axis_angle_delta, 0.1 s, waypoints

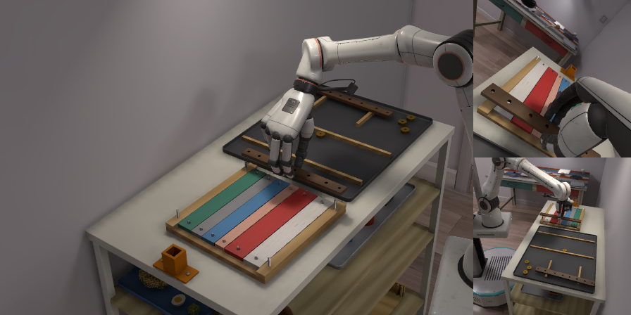R 585 -95 91, 0 2 -100, 32 95 2, 25, tips 22 44 176, 33 91 177, 9 91 177, -15 61 80, -31 60 73. Base. Camera 121 1349 1132, 33 -77 -55, -93 -37 -4

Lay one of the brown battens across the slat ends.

position: 0.7 1.5 -1.0; rotation: 0.39 -0.05 -0.92 0.5; gripper: 1.1; thumb: 0.1 1.2 -0.3; index: -0.1 -0.6 -0.2; middle: -0.1 -0.5 -0.2; ring: 0.0 0.1 0.0; little: 0.1 0.0 0.0
base: 0.0 0.0 0.0
